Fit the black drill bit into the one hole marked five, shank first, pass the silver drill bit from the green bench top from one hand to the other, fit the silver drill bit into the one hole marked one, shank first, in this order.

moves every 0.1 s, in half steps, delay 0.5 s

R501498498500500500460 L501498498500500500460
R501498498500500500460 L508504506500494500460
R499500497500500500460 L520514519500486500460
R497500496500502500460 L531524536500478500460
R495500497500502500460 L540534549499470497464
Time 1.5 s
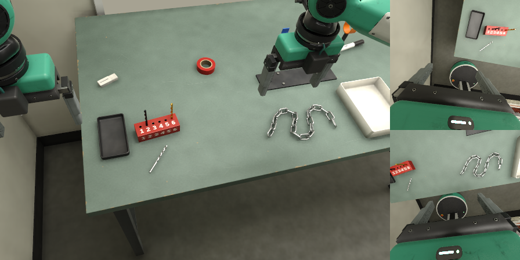C557 R558614356500600500597500524110e640572313 L443603320500600500597500524110e404562236

R493500496 L546540556499464497500
R491502496500502500500 L547542557499462497500
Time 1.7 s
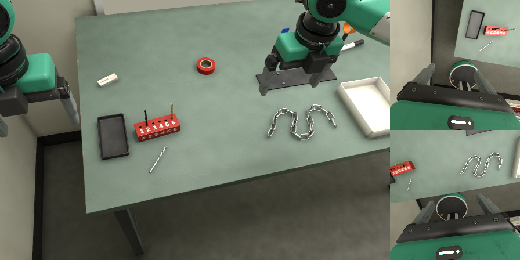C557 R558614356500600500597500524085e640572313 L444603320500600500597500526078e405563237

R491500496 L548542555501464498500e549512563
R493500496 L547542555500464500500e550512556
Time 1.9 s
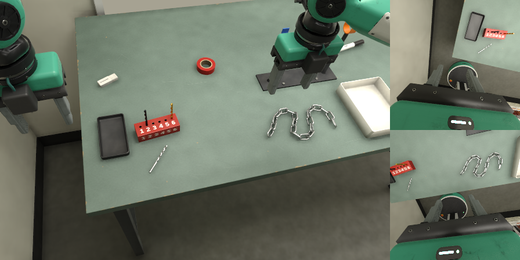C557 R557614355500600500597500523046e639572313 L447606324500600500594500533039e407563241

R494500495502502501500 L546544556500462500500e554520558
R492500494 L546544556499462497500e556524557
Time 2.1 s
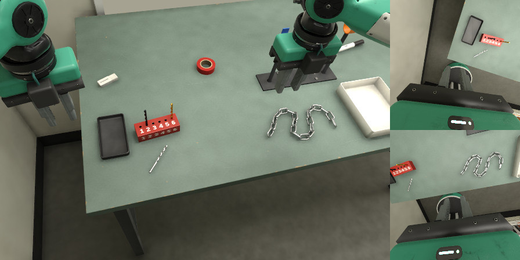C557 R557614355500600500597500523027e639572313 L450609329501600499591499542024e409564244

R491500496500502500500 L546548556499464497500e561526557
R490500497 L546550556500464500500e564530555
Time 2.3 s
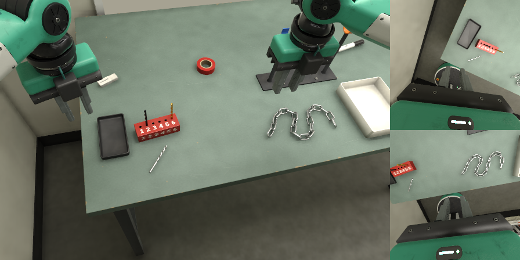C557 R555615355500600500597500522027e638572314 L456615337502600499582499557024e416566253

R491500496500502500500 L546554556498464499500e570534553
R492500494 L546556556499464497500e577536556
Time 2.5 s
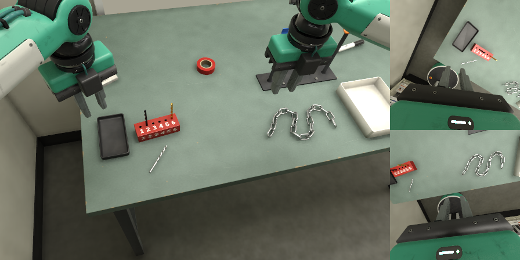C557 R555615355500600500598500522027e637572314 L461620344502600499573499569024e421567259

R493498496 L540556549500468500500
R495498497500502500500 L534554539500474500500
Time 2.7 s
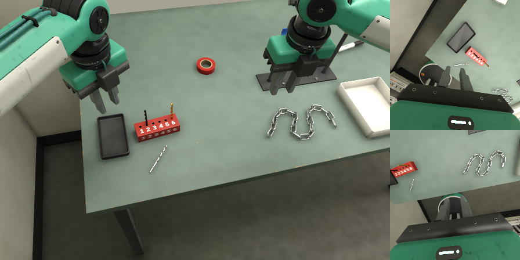C557 R553615355500600500598500521027e636572314 L466625350504600498563499578024e427570265

R496498496 L522546527500482500500
R496498496 L512536513500490500500
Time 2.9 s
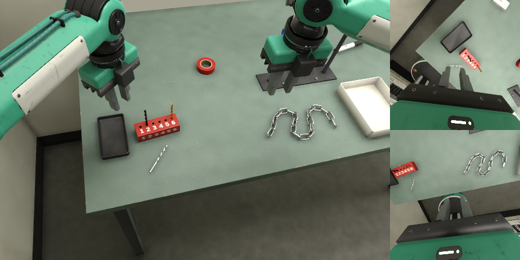C557 R553615355500600500598500521027e636572314 L469630355504600498554500584024e430571268

R496498496 L503522504
L500508500503498499500
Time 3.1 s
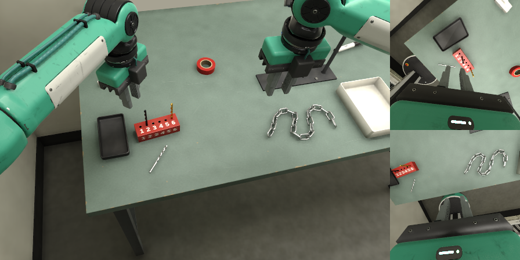C557 R552615354500600500598500520027e635572315 L475638363505600498540500592024e441577275

hold
hold
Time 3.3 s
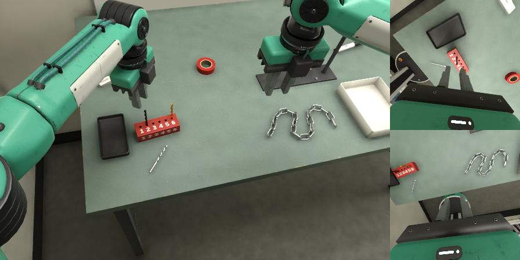C557 R551615354500600500598500519027e635572315 L477642366505600497535501594024e444579277

hold
hold
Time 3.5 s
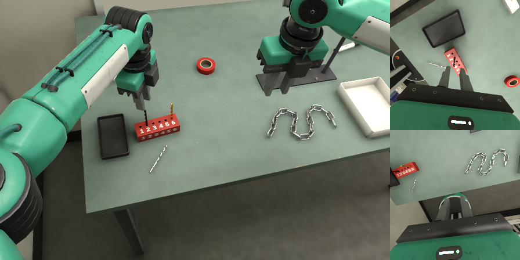C557 R551615354500600500598500519027e634572315 L478646367505600497532501595024e447582279

L498496495
R500496496 L499496493
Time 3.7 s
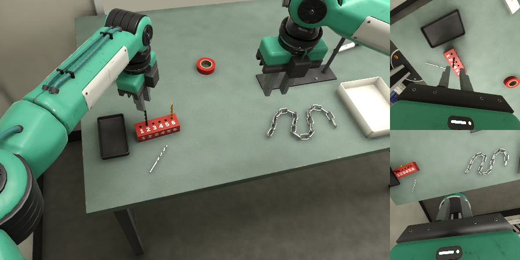C557 R551615354500600500598500519027e634572315 L478646367506600498531500595024e447582279

hold
L500496496
hold
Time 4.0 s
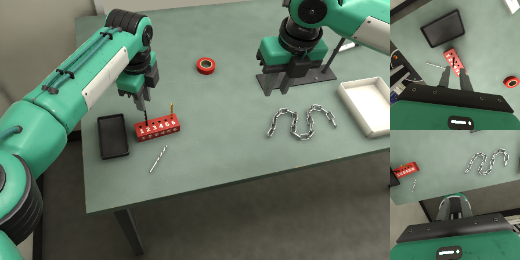C557 R551615354500600500598500519027e634572315 L478646367506600498531500595024e447582279

hold
L499504497
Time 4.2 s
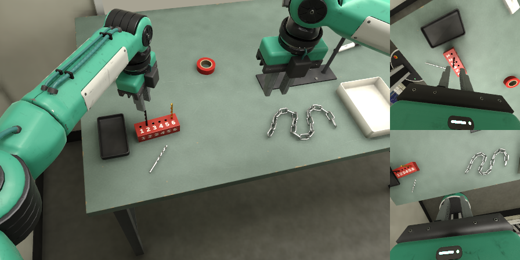C557 R551615354500600500598500519027e634572315 L478646367506600498531500595024e446582279

L496516496
L496528496
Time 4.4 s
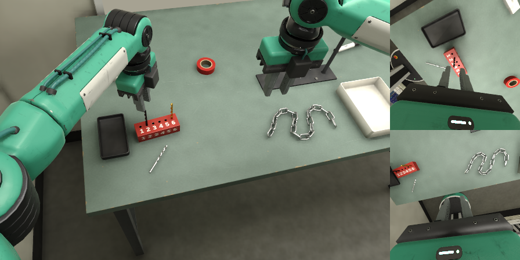C557 R551615354500600500598500519027e634572315 L478646367506600498531500595024e446582279

L497538496
L500540496
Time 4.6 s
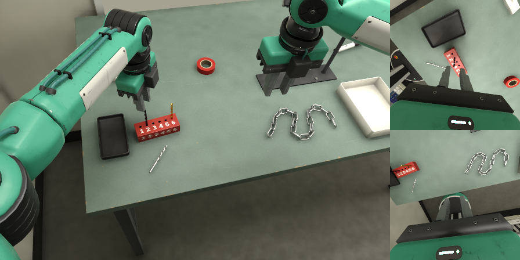C557 R551615354500600500598500519027e634572315 L478646367506600498531500595024e446582279

L500534496
L500524496e513512506
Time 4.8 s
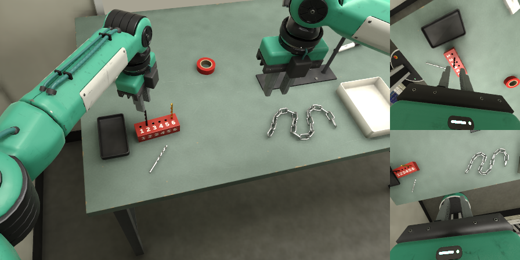C557 R551615354500600500598500519027e634572315 L478647367506600498531500595024e446582279

L501516498
L501508498
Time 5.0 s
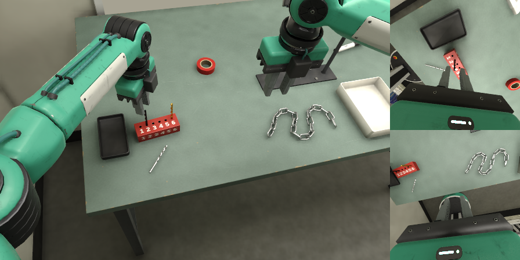C557 R551615354500600500598500519027e634572315 L477652366506600498531500595024e446585279

hold
hold
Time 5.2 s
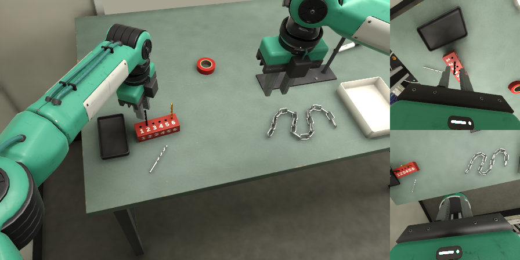C557 R551615354500600500598500519027e634572315 L477656366506600498531500595024e446588279

L499498497500500500476
hold
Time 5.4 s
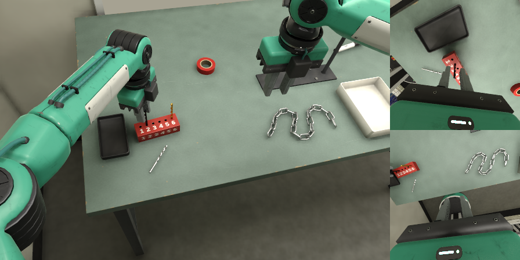C557 R551615354500600500598500519027e634572315 L477658366506600498531500595024e446588279

L500498496
hold
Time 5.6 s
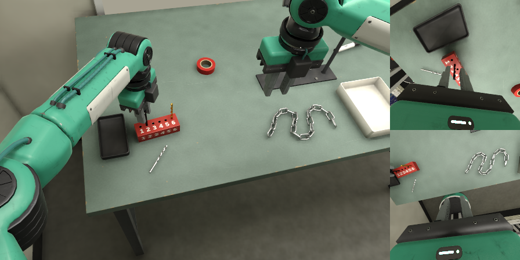C557 R551615354500600500598500519027e634572315 L477659366506600498531500595024e447588279

hold
L499492497
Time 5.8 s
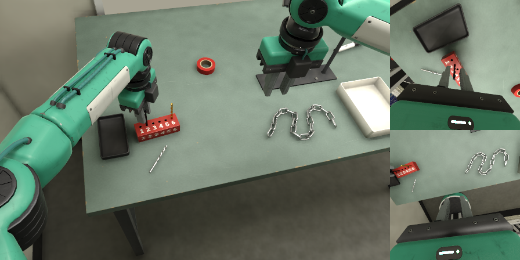C557 R551615354500600500598500519027e634572315 L477659366506600498531500595020e447588279

L499482497
L502468496
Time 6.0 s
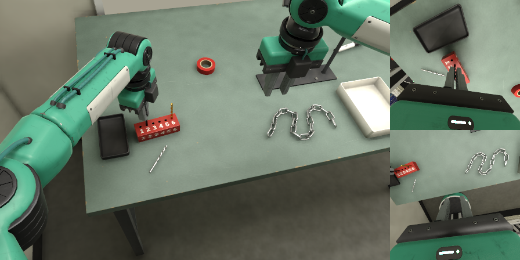C557 R551615354500600500598500519027e634572315 L477659366506600498531500595005e447588279

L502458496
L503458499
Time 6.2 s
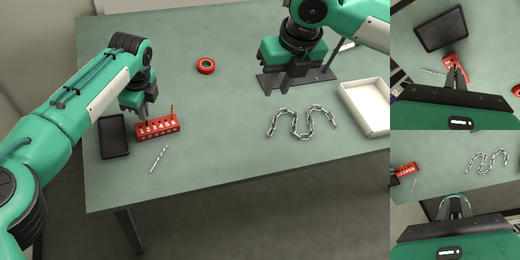C557 R551615354500600500598500519027e634572315 L477659366506600498531500595005e447588279

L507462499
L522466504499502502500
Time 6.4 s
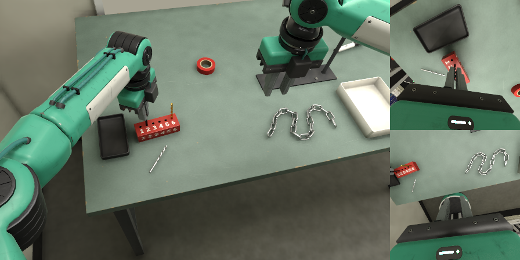C557 R551615354500600500598500519027e634572315 L477658366506600498531500595005e447588279

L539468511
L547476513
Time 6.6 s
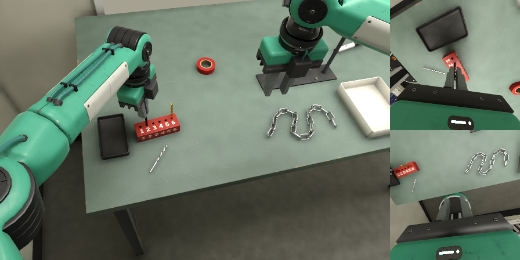C557 R551615354500600500598500519027e634572315 L477653366506600498531500595006e446585279

L543488513
L534498508e543502513
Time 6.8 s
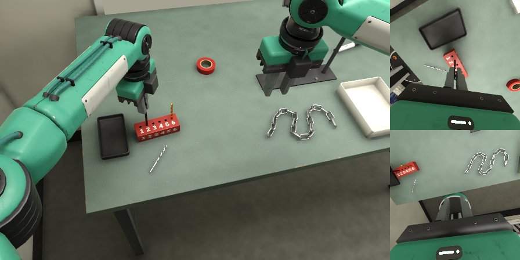C557 R551615354500600500598500519027e634572315 L478649367506600498531500595005e446584279

L522504504
L511502501
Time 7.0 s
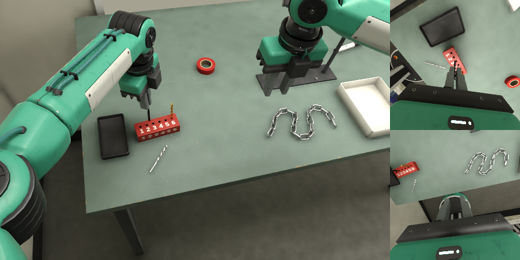C557 R551615354500600500598500519027e634572315 L482646368505600498532501595005e450582280

hold
hold
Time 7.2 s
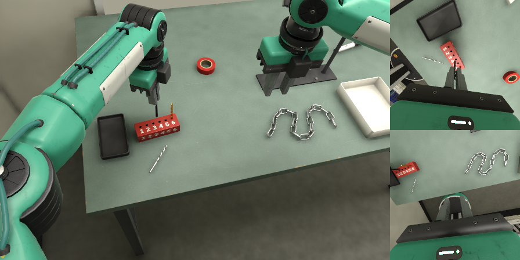C557 R551615354500600500598500519027e634572315 L487644370505600498532501595005e455582282

hold
L499500497
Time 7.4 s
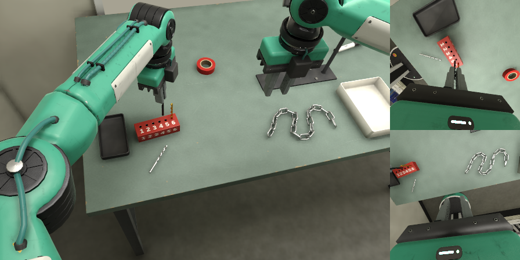C557 R551615354500600500598500519027e634572315 L489645371505600498532501595005e457582283

L499504497502500501500
L501506498
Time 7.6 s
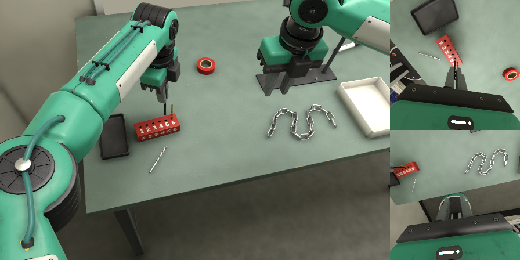C557 R551615354500600500598500519027e634572315 L490645371505600498532501595005e458582283

L499508497
L500508496
L500508496
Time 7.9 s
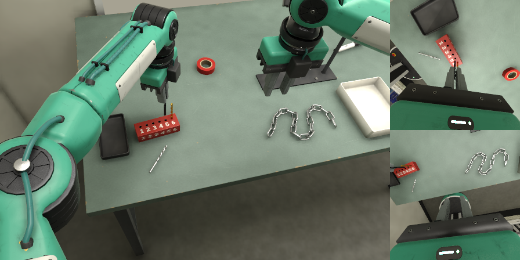C557 R551615354500600500598500519027e634572315 L490645371505600498532501595005e458582283

L500510496
L499510497
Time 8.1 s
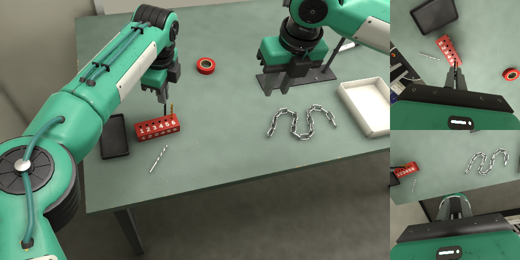C557 R551615354500600500598500519027e634572315 L490646371505600498532500595005e458583283

L499508497
L499508497
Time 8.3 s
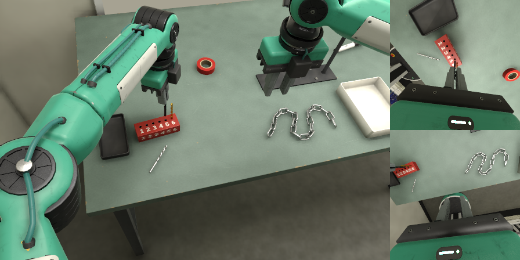C557 R551615354500600500598500519027e634572315 L490647371505600498532500595005e458583283

L500508496
L500508496
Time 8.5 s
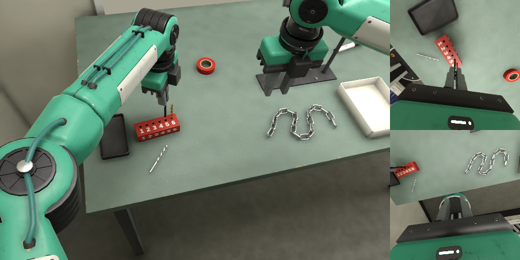C557 R551615354500600500598500519027e634572315 L490649371505600498532500595005e458584283

L497508496
L497508496
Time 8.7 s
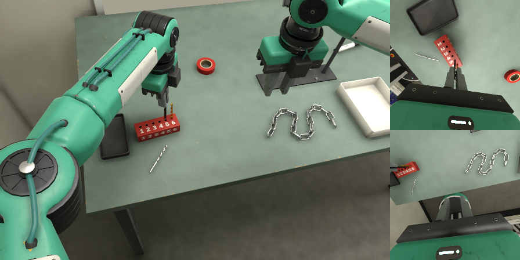C557 R551615354500600500598500519027e634572315 L490650371505600498532500595005e458585283

L499510497
L499512497
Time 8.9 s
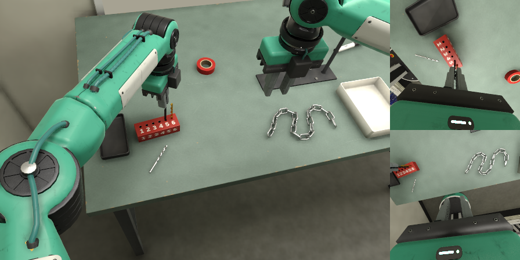C557 R551615354500600500598500519027e634572315 L490651371505600498532500595005e458585283

L499510497
L499508497
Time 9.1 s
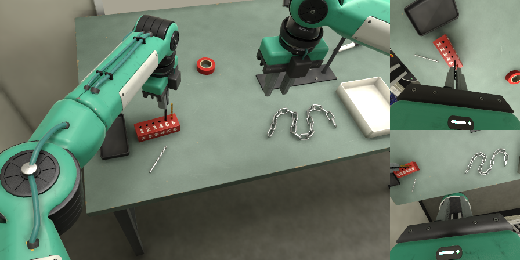C557 R551615354500600500598500519027e634572315 L490652371505600498532500595005e458586283

L499508497
L500508496
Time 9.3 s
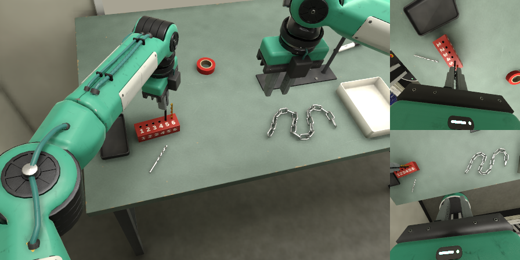C557 R551615354500600500598500519027e634572315 L490653371505600498532500595005e458586283

L500508496
L499508497
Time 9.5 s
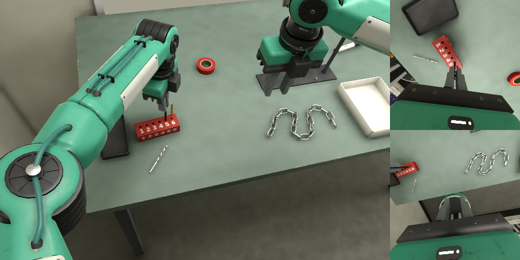C557 R551615354500600500598500519027e634572315 L490654371505600498532500595005e459587284

L499510497501500498500
L499510497
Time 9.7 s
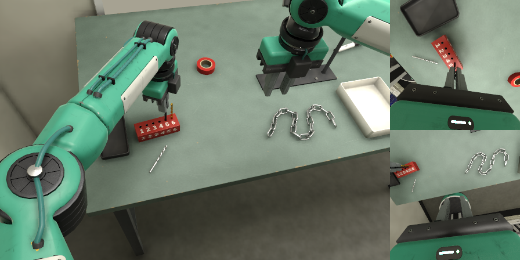C557 R551615354500600500598500519027e634572315 L490655371505600498532500595005e459588284

L500506496
hold
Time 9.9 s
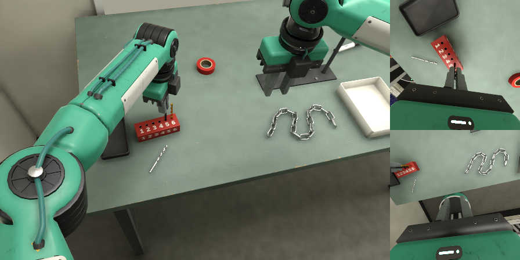C557 R551615354500600500598500519027e634572315 L490657371504600498532500595005e459589284

L499506497
hold
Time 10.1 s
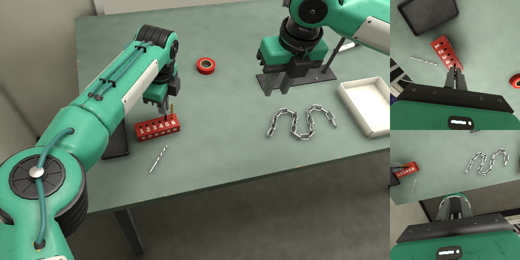C557 R551615354500600500598500519027e634572315 L490658371505600498532500595005e459590284

L499498497
hold
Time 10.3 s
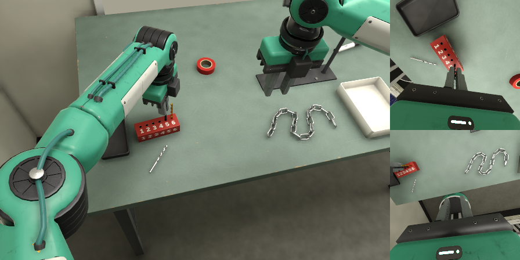C557 R551615354500600500598500519027e634572315 L490658371505600499532500595005e459590284

hold
hold
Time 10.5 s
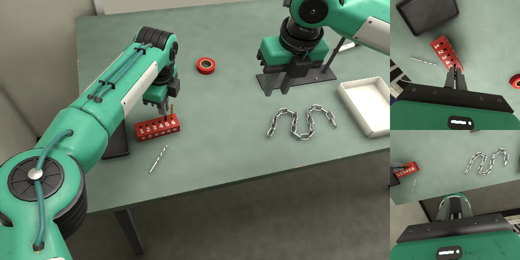C557 R551615354500600500598500519027e634572315 L490658371505600499532499595005e459590283

hold
L499498497500500500519
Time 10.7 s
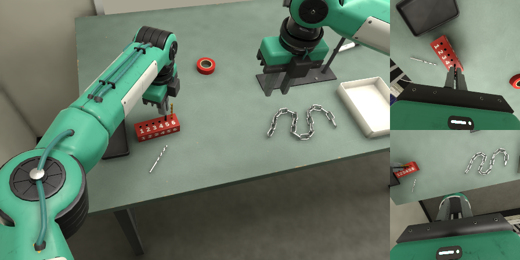C557 R551615354500600500598500519027e634573315 L490658371505600498532500595005e459590284

hold
hold
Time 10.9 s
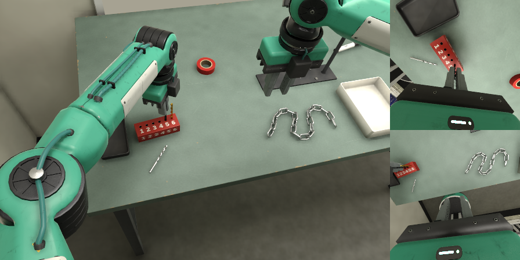C557 R551615354500600500598500519027e634573315 L490658371505600498532500595005e459590284

hold
R489502495500504500500 L500492496
R467512490500510500500 L500480496
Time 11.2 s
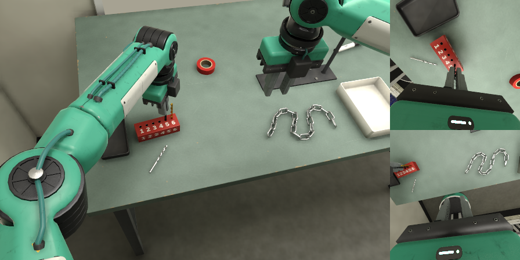C557 R551615354500600500598500519027e634572315 L490658371505600498532500595005e459590284

R441526484500516500500 L497460496
R416536480502524501500 L494440495500498500500
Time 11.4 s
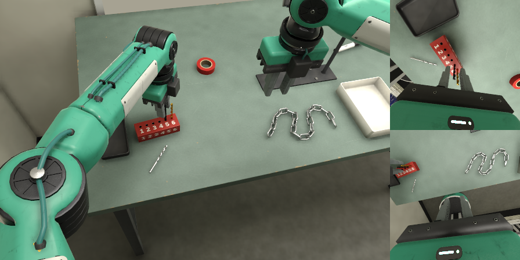C557 R551615354500600500598500519027e634572315 L490658371505600498532500595024e459590284

R404544477503528499500e419518515 L485430490498496499500
R401548475501528498500e411518512 L474432485496492500500
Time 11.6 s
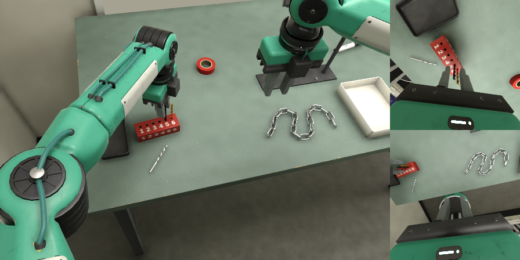C557 R550615354500600500598500518027e634573315 L490658371505600498532500595024e459590284

R402550478502528501500e409518508 L460440482493486501500
R404554477502528501500 L449450477489484499500
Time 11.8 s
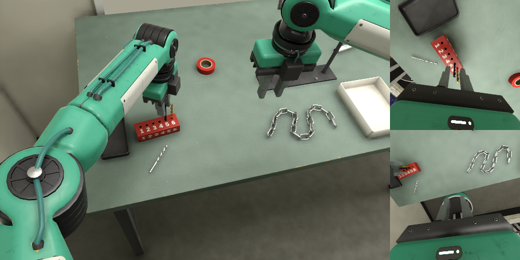C557 R546617353500600500599500514027e632573315 L490656371505600498532500595024e458589283

R406554478502528501500 L442460473489482499500
R408558479502528501500 L436468471487480500500e480486490
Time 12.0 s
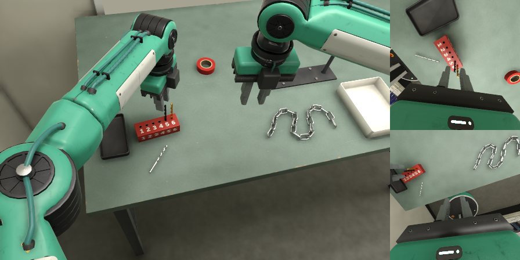C557 R537622351500600500600500505027e625575317 L489649371505600498531500595024e457586283

R412564479502526501500 L435474470487478500500
R417568479501524503500 L434478471487478503500
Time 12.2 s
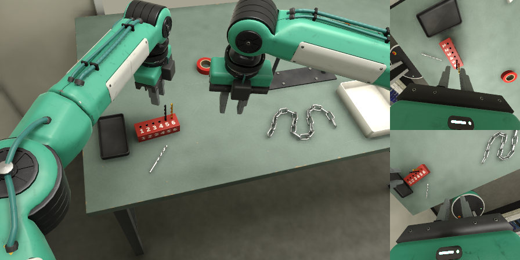C557 R526627348501600500600499494027e616576318 L486642369505600497528502596024e455582282

R424576482502522501500e418542481 L433482469487478503500
R432582484502520501500e424544478 L435484470486478502500
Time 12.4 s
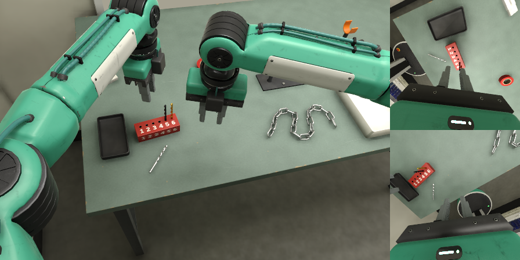C557 R516633346501600500599499484027e607579318 L480637367506600493522506597024e452580281

R445582486502516501500e431550477 L436486471487480503500
R464578491502512501500e450546479 L447488476489484504500
